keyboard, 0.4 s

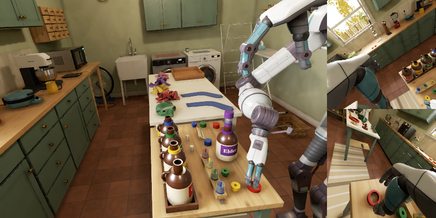R 340 622 607, 0 100 0, -61 0 -79, 71, tips 21 13 153, 34 104 155, 9 104 154. L 250 114 442, 0 100 0, 100 0 6, 119, tips 22 14 152, 30 -130 154, 6 -130 154. Camera 664, -3 42 91, 100 8 0

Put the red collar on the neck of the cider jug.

R> d1 f10 q1
